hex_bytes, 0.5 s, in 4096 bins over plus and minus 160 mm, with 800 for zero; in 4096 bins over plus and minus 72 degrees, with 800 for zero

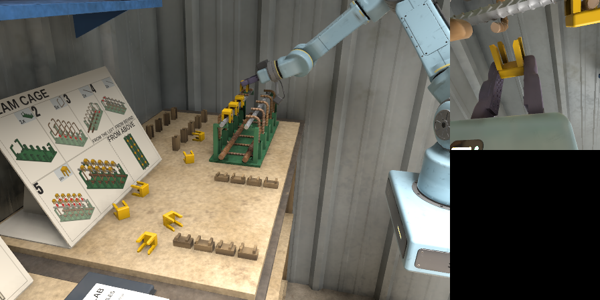R 68 277 1223, -88 42 23, -27 -2 -96, 25. Base. Camera 468, 0 39 92, 100 0 0

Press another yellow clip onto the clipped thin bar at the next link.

8AE7E58437FD7FC7F9FFF800800800
